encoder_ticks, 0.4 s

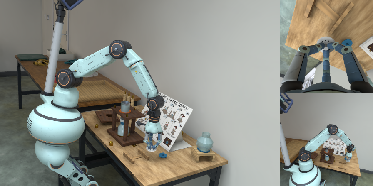R joints 55 44 92 12 38 -69, 289 -456 106, 1 -1 -100, 100 10 1, 9, tips 0 -13 146, 10 6 146, -11 6 146. Torso joints 248. Base. Camera -547 -1575 839, 52 80 -30, 85 -52 9
2671,2552,3097,2184,2479,1259,9,0,-13,146,10,6,146,-11,6,146,248,0,0,2048

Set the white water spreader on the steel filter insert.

2601,2364,3290,2175,2470,1333,0,0,-3,141,-2,-2,139,1,0,139,248,0,0,2048
